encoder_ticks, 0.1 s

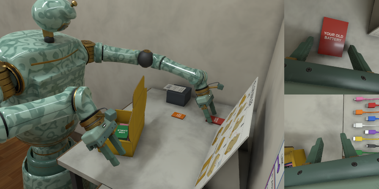R joints 112 54 -100 130 83 -89 101, 536 -202 896, 56 4 -83, 10 -100 2, 40. L joints 98 30 -95 43 107 -61 22, 772 320 802, 45 -8 -89, -15 -99 2, 80. Torso joints 199. Base. Camera 786 -617 1335, -35 83 -43, 92 39 1
3324,2667,912,3525,2996,1035,3202,40,3160,2388,969,2535,3261,1352,2299,80,199,0,0,2048

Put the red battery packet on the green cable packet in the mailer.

3324,2667,912,3525,2996,1035,3202,40,3154,2388,969,2536,3255,1361,2299,80,199,0,0,2048
